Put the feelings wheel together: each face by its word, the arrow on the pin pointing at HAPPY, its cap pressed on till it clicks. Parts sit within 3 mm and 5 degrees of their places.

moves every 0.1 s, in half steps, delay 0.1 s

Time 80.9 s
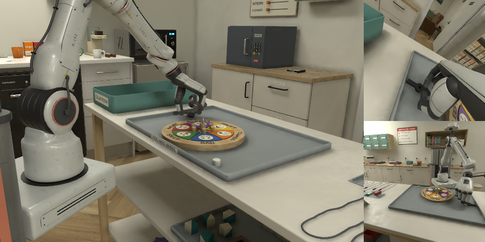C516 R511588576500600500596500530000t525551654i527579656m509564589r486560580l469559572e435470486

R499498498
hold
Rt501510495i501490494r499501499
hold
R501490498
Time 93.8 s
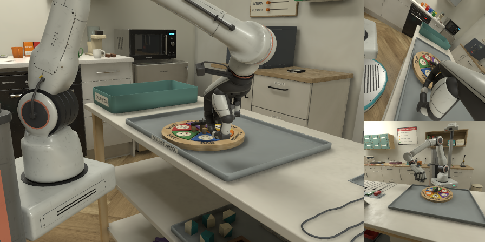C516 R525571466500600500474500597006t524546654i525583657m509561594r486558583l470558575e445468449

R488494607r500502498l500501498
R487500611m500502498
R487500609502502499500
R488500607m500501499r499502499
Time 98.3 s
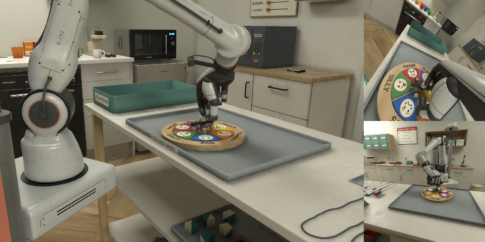C516 R522572510500600501477499597018t524538654i524594655m509562604r486558590l470556580e443467460

R497544495i499503504l500500503
R498548493i499504506r500499502
Rl501500502
Rr500499501
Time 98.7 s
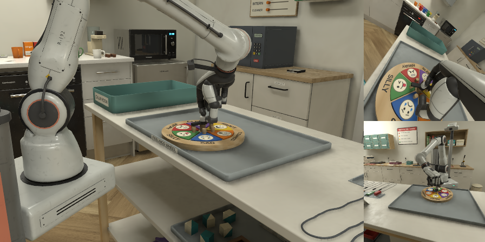C516 R522574511499600504477496597017t524538654i525592650m509562605r486558593l469555584e444467460

R496528493i498504509
R495510494i498504510
R493490508i498506511
R491478522i498507510
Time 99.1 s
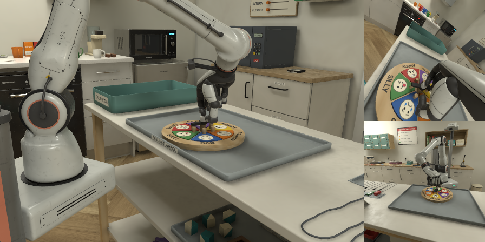C516 R522573510499600503477496597018t524538654i525592653m509562606r486557594l470555585e444467460

R489492530i498509507
R491512529i499503501
R495522517i501497495
R498522506i501495494
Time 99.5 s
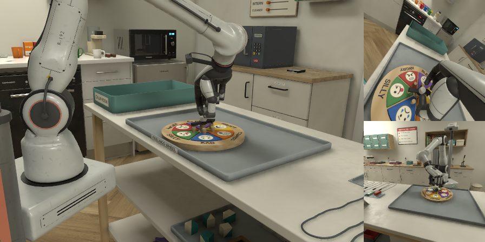C516 R520572515499600500477499597021t524538654i523600663m509562606r486557594l470555585e442467461

R499514498
R499504498
hold
hold
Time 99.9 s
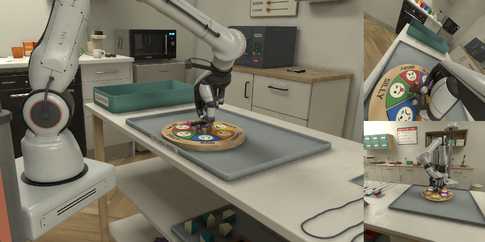C516 R520575516500600500476500597019t524538654i524595657m509562606r486557594l470555585e443467462

Rt500501500i501497499
Rt500503501i501494500
Rt500503500
Rt500504500i500495500
Ri500495500
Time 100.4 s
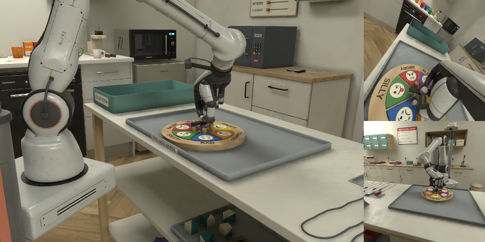C516 R520575516500600500476500597014t525540655i525590657m509562606r486557594l470555585e443467462

Rt500503500i501495500
Rt500503500i501495500
Rt500504500i500500499
Rt500504500
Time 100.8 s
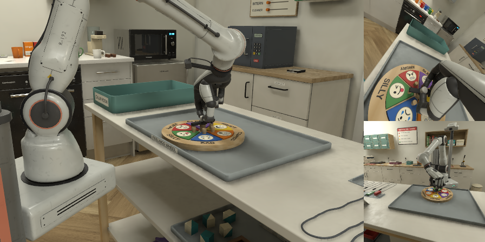C516 R520575516500600500476500597008t525544655i526586658m509562605r486557594l470555585e443467462

Rt500499500i500498499
Rt500500499i500495499m500500498r500500498l500500498
Rm500500496r500500496l501500496
Rm500500495r500500496
R501496498m500500495r500501496l501501497
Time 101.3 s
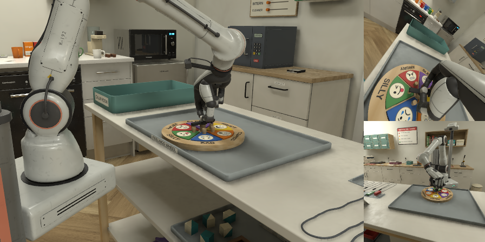C516 R520575516500600500476500597007t524545654i525585657m509562603r486557591l470555583e443467462

R501494498m500500496r500501497l500501498
R499494498r500501497l500501498
R499494498
Rm500500499
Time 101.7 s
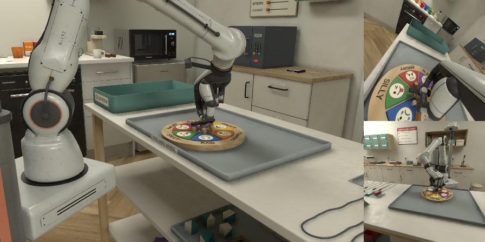C516 R520575516500600500476500597007t525546654i525585657m509562598r486558587l470557579e443467462

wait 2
Ri500498499
R501496498t500496500i500504499m500500503r500500503l500500502
Rt499492501i499510499r499501505l500500504
R498494499t499491501i499511499m500500503r499501505
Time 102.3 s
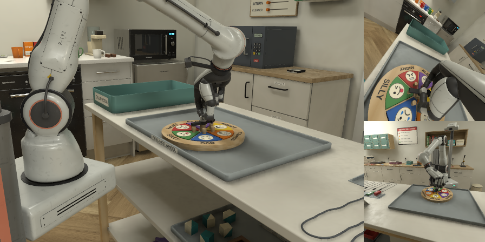C516 R520574516500600500476500597008t525545654i525586657m509562598r486558587l470557579e442467461

R498484499i499507500m500500506r500500503l500500502
R500468500r500499502l500499502
R506444500
R518424503r500499501l501499501
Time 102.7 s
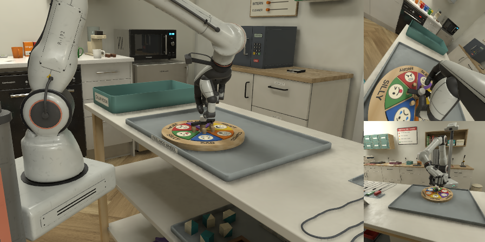C516 R520570516500600500476500597022t523536655i524597656m509562605r486558592l469556583e441466461

R539422510
R560432516r500500501l501500501
R562450517
R553464512
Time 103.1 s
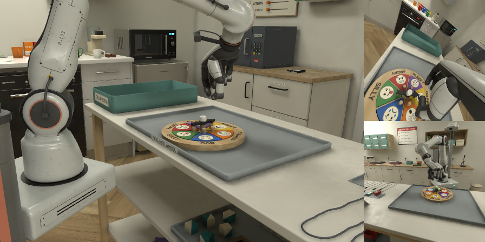C516 R528555518500600501476499597022t524536655i524597656m509562605r486557594l470555584e444467462

R535476509
R522484505
R510492503
hold
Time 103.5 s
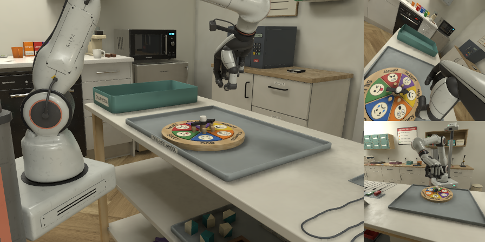C516 R536549520499600500476500597022t524536655i524597656m509562605r486557594l470556585e451470464

hold
hold
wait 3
R499498498
hold
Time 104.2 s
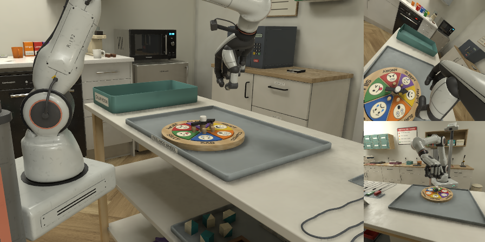C516 R537549520500600500476500597022t524536655i524597656m509562605r486557594l470556585e451470464

hold
hold
hold
hold
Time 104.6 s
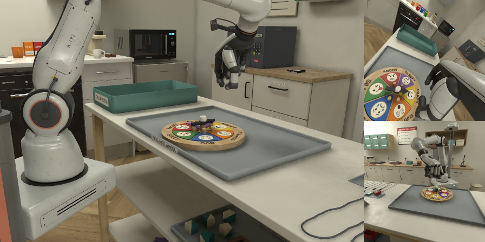C516 R537549520500600500476500597022t524536655i524597656m509562605r486557594l470556585e451470464

hold
hold
hold
hold
